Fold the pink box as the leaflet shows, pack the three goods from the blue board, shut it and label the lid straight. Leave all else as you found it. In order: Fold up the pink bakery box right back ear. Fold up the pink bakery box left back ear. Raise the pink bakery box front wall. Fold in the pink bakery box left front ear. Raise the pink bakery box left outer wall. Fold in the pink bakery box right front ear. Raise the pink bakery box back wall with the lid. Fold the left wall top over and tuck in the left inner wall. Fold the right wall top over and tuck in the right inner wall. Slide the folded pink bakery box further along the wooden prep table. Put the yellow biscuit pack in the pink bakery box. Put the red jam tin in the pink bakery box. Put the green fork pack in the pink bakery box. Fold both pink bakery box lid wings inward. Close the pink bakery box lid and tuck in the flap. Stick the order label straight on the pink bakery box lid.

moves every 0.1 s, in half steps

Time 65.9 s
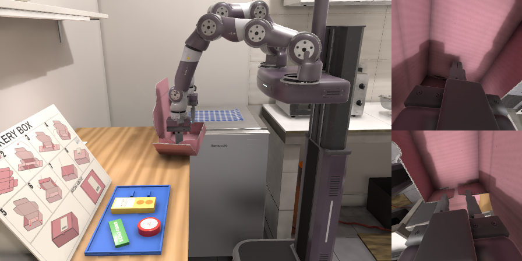C519 R487607583500600500401500513042e521491593 L480622541499600500600501497000e512504533

R496518500500500502500 L506482496
R496518498502500506496 L508446494
R498518498502498506500 L504420492
R500518498500498506494 L503414486
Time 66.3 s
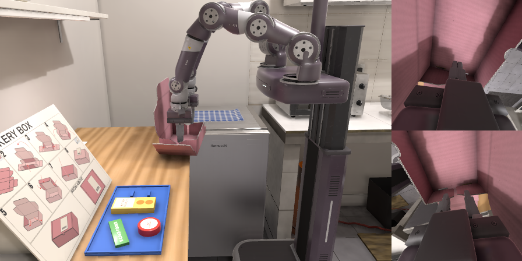C519 R486608583496600501401496512031e522490592 L482611540500600500600500498000e514495531

L501416478
L497422466500496500506
L492446442500480504500
L489468424502462510507
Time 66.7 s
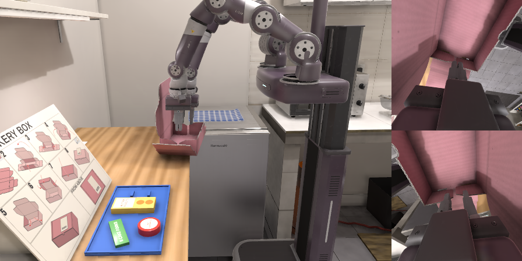C519 R486608583494600500401494512030e523490592 L481598531497600500600503507008e519483526

L491484430505446518500
L494488454507438526507
L497490472507448524500
L499492484507464518500
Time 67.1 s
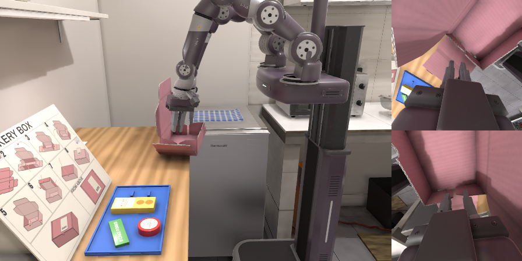C519 R486608582494600501401494512030e523490592 L479596522482598502590515541015e521477518

L499496486505472516500
L496496488505474514500
L496494488505474514506
L497494486507474514500
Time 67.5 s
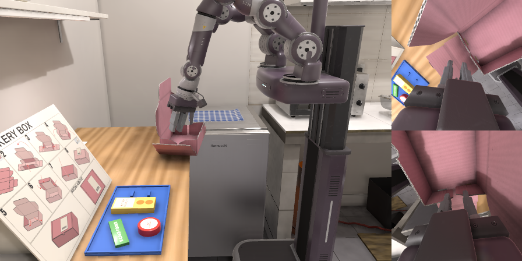C519 R486608582494600500401494512030e523490592 L479595519470595501576523561021e523476516

L499496486509474514500
L499496486509476514500
L499494486509476514500
L499494486507476514500
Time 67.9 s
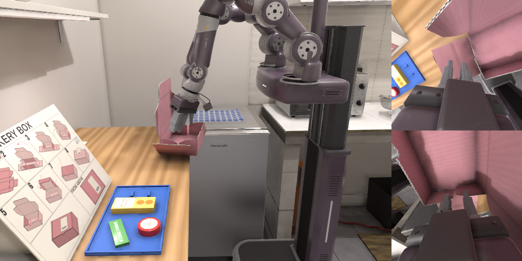C519 R486608582494600501401494512030e523490592 L478594516460592502561525575021e523475514

L500496490506482510500
Le632564499
L500500500500498500500
L500500500500498500506
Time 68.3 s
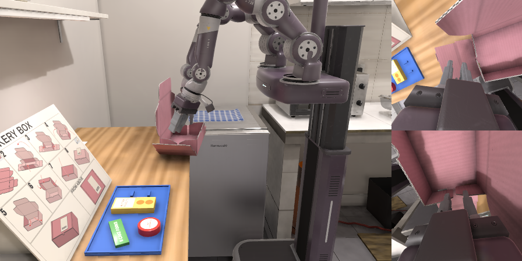C519 R486608582494600500401494512030e523490592 L478593514457590501555526579021e524475514

L500498496504492504500
L500496492508484508500
L498494490508480512500
L498494490508480512500
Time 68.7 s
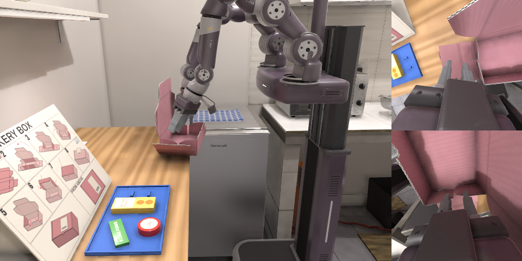C519 R486608582494600500401494512031e523490592 L478593513452587500545525586027e524475513

L498496488510482512500
L499496486510480512507
L499492480513470517500
L497488470523456527506
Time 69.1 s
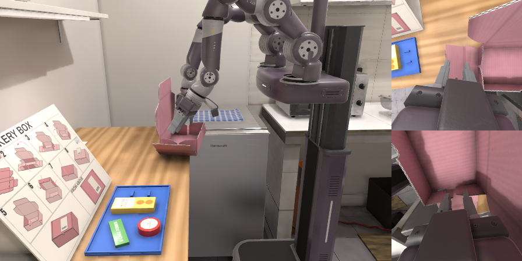C519 R486608582494600500401494512030e523490592 L477592510444583498529522593034e524476511

L497488462533446533500
L498488458537444533500
L493494460537464521500
L489508466542492506500
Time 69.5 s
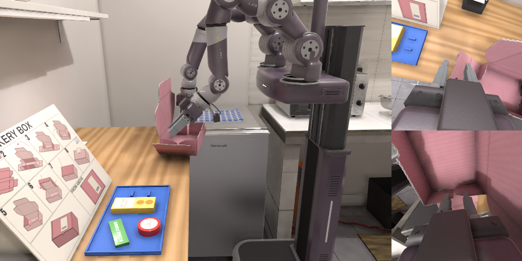C519 R486608582494600500401494512030e523490592 L476590500429571498492495600040e523480504

L487520468546510496500
L489524466548518492500
L489522464552522490500
L489522464554524490500
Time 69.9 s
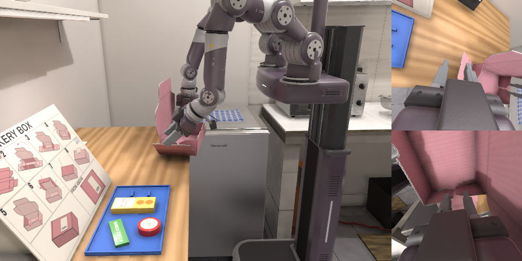C519 R486608582494600500401494512031e523490592 L473594495434570528501464593040e524486484

L491528466552524488500
L493538478548520490500
L494548496542516492500
L497556514530508493500
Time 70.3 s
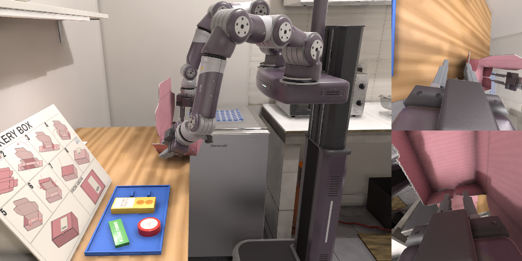C519 R486608582494600501401494512031e523490592 L471603490447557562510431572040e524503469

L499556526518504495500
L497546528510500498500
L497534522506500500500
L500516512504500500500
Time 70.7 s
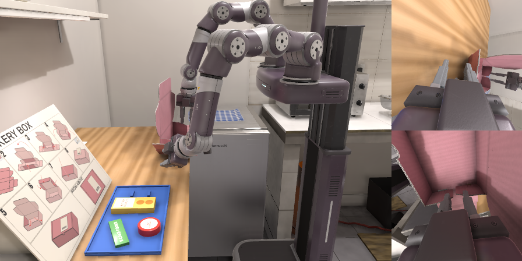C519 R486608582494600500401494512031e523490592 L471612495448553567509426566040e522516469

hold
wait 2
L500500502
L500494508
L501474526
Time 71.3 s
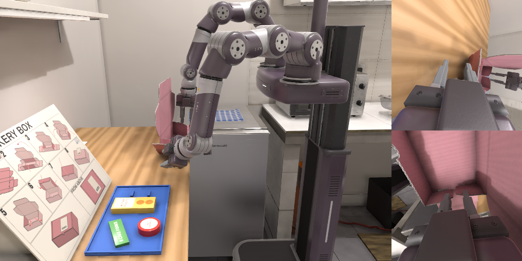C519 R486608582494600501401494512031e523490592 L471612495448553567509425566040e521517469

L504456542498500500500
L506448546
L504452550500500500510
L506468562506502498500
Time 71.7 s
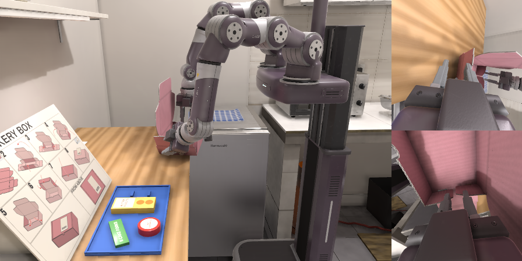C519 R486608582494600500401494512030e523490592 L472603504448554566509426567044e520506475

L507484576508502498513
L509498588506502500500
L511506592502502500508
L509512586496502500500
